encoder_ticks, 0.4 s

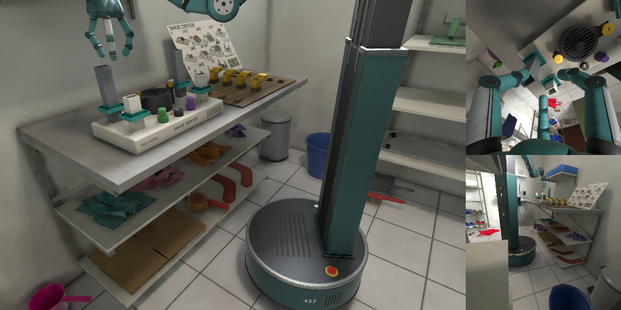R joints -16 43 79 -12 -82 -162, 639 136 1052, 3 2 -100, -100 7 -3, 56, tips 0 -36 152, 31 18 152, -32 19 152. Torso joints 761. Base. Camera 208 946 1199, 10 -86 -50, -99 -10 -2
1869,2539,2949,1909,1114,201,56,0,-36,152,31,18,152,-32,19,152,761,0,0,2048

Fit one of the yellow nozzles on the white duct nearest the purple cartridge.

1919,2315,3320,1846,988,294,51,0,-36,152,32,18,152,-31,18,152,761,0,0,2048
